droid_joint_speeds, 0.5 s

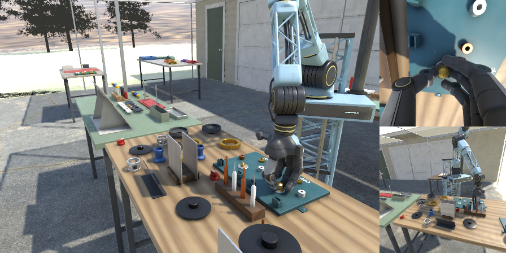R joints 32 39 26 113 -29 34 -131, 649 -120 902, 0 0 -100, -81 59 0, 17, tips 0 -20 175, 30 7 174, 0 21 179, -30 7 174. Torso joints 533. Base. Camera 1430 -121 1362, -88 -34 -33, -36 93 -3

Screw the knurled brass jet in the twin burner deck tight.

[-0.37, -0.07, -0.47, 0.00, 0.52, -0.10, 1.53, 0.98, 0.000, 0.000, 0.000, 0.000, 0.000, 0.000, 0.000, 0.000, 0.000, 0.000, 0.000, 0.000, 0.000, 0.000, 0.000, 0.000]
